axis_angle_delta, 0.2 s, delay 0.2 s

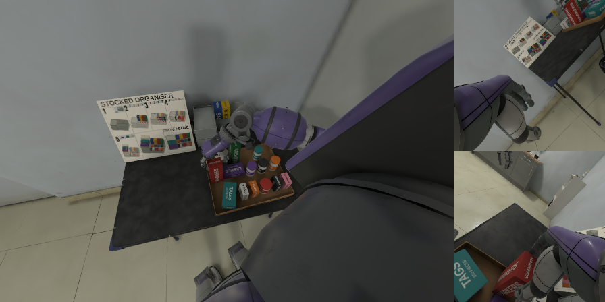R 347 -175 904, 0 0 -100, 34 94 0, 46, tips 15 5 124, 15 89 125, 6 43 74, -10 40 66. L 176 455 881, 27 3 -96, -81 54 -21, 40, tips 15 -19 124, 24 -74 125, 6 -75 125, -10 -40 66. Base. Head -35 55. Camera 73 -41 1416, 47 -33 -82, -57 -82 0

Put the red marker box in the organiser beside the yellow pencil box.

right position: 0.0 0.0 -0.4; rotation: 0.00 -0.91 -0.42 0.1; gripper: 3.9; thumb: 0.0 0.6 0.0; index: 0.0 -0.5 0.0; middle: 0.0 0.0 0.0; ring: 0.0 0.0 0.0
left position: 0.0 0.0 0.0; gripper: 4.0; thumb: 0.0 0.0 0.0; index: 0.0 0.0 0.0; middle: 0.0 0.0 0.0; ring: 0.0 0.0 0.0
base: 0.0 0.0 0.0
